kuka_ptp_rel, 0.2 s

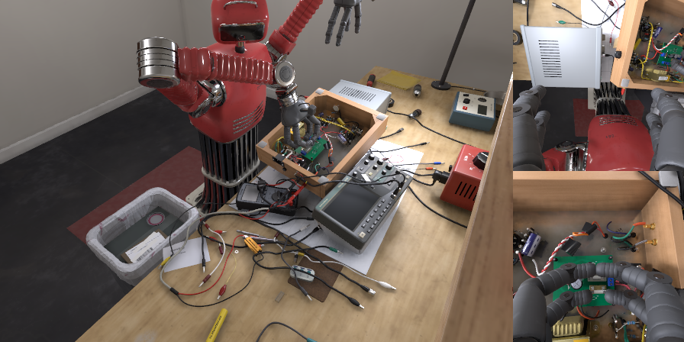R joints -14 137 47 130 -77 56 -4, 494 -174 941, 44 10 -89, -16 -97 -19, 0, tips 18 -9 130, 18 4 130, -18 15 131, -18 -15 131. L joints 165 23 -110 79 -36 109 -35, 440 116 1189, 0 0 -100, 0 -100 0, 126, tips 18 74 147, 18 -74 147, -18 -74 147, -18 74 147. Torso joints 242. Camera 857 -942 1535, -45 62 -64, 81 58 -1

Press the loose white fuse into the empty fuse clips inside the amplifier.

R: PTP_REL {A1 -2.02, A2 -0.45, A3 1.10, A4 0.17, A5 -1.76, A6 0.57, A7 1.01}
R: GRIP(0.6)
L: PTP_REL {A1 -0.17, A2 -0.12, A3 -0.05, A4 -0.09, A5 -0.05, A6 -0.07, A7 -0.05}
